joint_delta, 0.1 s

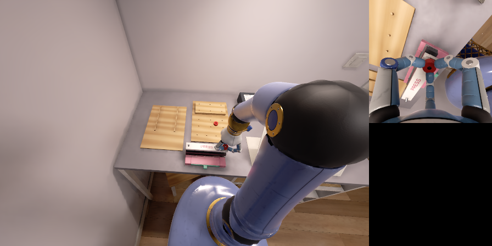R joints -32 6 -37 137 6 39 172, 355 -15 97, 0 1 -100, -100 3 0, 21, tips 0 -20 132, 15 8 131, -16 8 132. Torso joints 596. Base. Head 5 52. Camera 15 157 704, 62 5 -78, 8 -100 0

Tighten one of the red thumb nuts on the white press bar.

R344520335497538506503486t500504499i495497497m506496496 E500499
